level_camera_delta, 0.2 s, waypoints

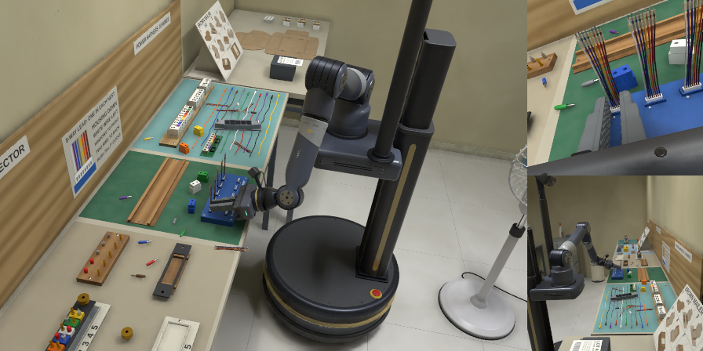R -74 878 1045, -93 33 15, 17 4 99, 13. Base. Camera 922, 4 59 81, 100 -8 0

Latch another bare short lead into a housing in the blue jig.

R500500500500500498509 B500500500
